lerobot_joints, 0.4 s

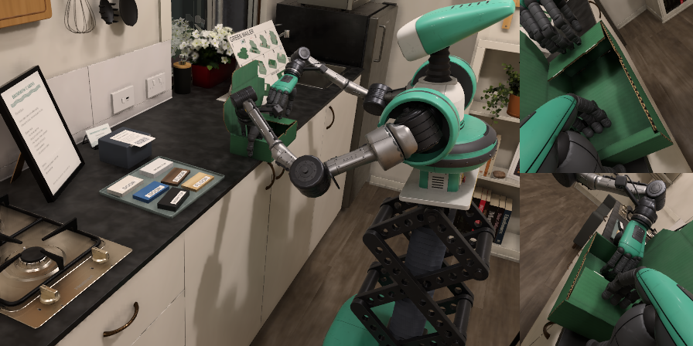R joints 62 29 -32 83 89 -90 -50, 543 -96 980, 0 18 -98, 5 98 18, 56, tips 15 11 124, 21 82 125, 4 82 125, -13 84 122, -28 84 110. L joints 60 26 -35 83 72 -92 -44, 552 110 920, 0 8 -100, -17 98 8, 52, tips 15 -13 124, 21 -80 126, 4 -80 126, -12 -81 122, -28 -83 110. Torso joints 230. Base. Camera -107 1498 1631, 37 -81 -46, -90 -44 6
{"right_j1.pos": 62.2, "right_j2.pos": 29.1, "right_j3.pos": -31.6, "right_j4.pos": 83.0, "right_j5.pos": 89.4, "right_j6.pos": -90.2, "right_j7.pos": -49.6, "right_grip.pos": 58, "right_thumb_x.pos": 15.4, "right_thumb_y.pos": 10.8, "right_thumb_z.pos": 124.2, "right_index_x.pos": 21.3, "right_index_y.pos": 81.7, "right_index_z.pos": 125.4, "right_middle_x.pos": 4.0, "right_middle_y.pos": 82.0, "right_middle_z.pos": 124.8, "right_ring_x.pos": -12.6, "right_ring_y.pos": 84.2, "right_ring_z.pos": 121.9, "right_little_x.pos": -27.8, "right_little_y.pos": 84.0, "right_little_z.pos": 109.9, "left_j1.pos": 60.1, "left_j2.pos": 26.2, "left_j3.pos": -34.8, "left_j4.pos": 83.4, "left_j5.pos": 72.2, "left_j6.pos": -92.3, "left_j7.pos": -44.1, "left_grip.pos": 54, "left_thumb_x.pos": 15.2, "left_thumb_y.pos": -13.3, "left_thumb_z.pos": 124.2, "left_index_x.pos": 20.9, "left_index_y.pos": -80.3, "left_index_z.pos": 125.5, "left_middle_x.pos": 3.8, "left_middle_y.pos": -80.2, "left_middle_z.pos": 125.5, "left_ring_x.pos": -12.2, "left_ring_y.pos": -80.6, "left_ring_z.pos": 121.6, "left_little_x.pos": -27.7, "left_little_y.pos": -82.9, "left_little_z.pos": 109.6, "t1.pos": 229.6, "forward.pos": 0.0, "left.pos": 0.0, "turn_left.pos": 0.0}

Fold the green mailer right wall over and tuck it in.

{"right_j1.pos": 67.9, "right_j2.pos": 24.3, "right_j3.pos": -40.3, "right_j4.pos": 76.2, "right_j5.pos": 80.2, "right_j6.pos": -92.0, "right_j7.pos": -49.4, "right_grip.pos": 36, "right_thumb_x.pos": 16.4, "right_thumb_y.pos": 29.3, "right_thumb_z.pos": 122.2, "right_index_x.pos": 20.7, "right_index_y.pos": 72.6, "right_index_z.pos": 124.4, "right_middle_x.pos": 4.1, "right_middle_y.pos": 79.8, "right_middle_z.pos": 124.4, "right_ring_x.pos": -12.6, "right_ring_y.pos": 77.3, "right_ring_z.pos": 121.9, "right_little_x.pos": -27.7, "right_little_y.pos": 78.7, "right_little_z.pos": 109.1, "left_j1.pos": 60.0, "left_j2.pos": 25.9, "left_j3.pos": -36.0, "left_j4.pos": 82.6, "left_j5.pos": 71.1, "left_j6.pos": -92.1, "left_j7.pos": -44.3, "left_grip.pos": 60, "left_thumb_x.pos": 15.1, "left_thumb_y.pos": -13.7, "left_thumb_z.pos": 125.0, "left_index_x.pos": 21.1, "left_index_y.pos": -92.2, "left_index_z.pos": 124.9, "left_middle_x.pos": 4.6, "left_middle_y.pos": -80.9, "left_middle_z.pos": 124.9, "left_ring_x.pos": -12.2, "left_ring_y.pos": -80.7, "left_ring_z.pos": 121.7, "left_little_x.pos": -27.8, "left_little_y.pos": -82.6, "left_little_z.pos": 109.6, "t1.pos": 228.9, "forward.pos": 0.0, "left.pos": 0.1, "turn_left.pos": 0.0}
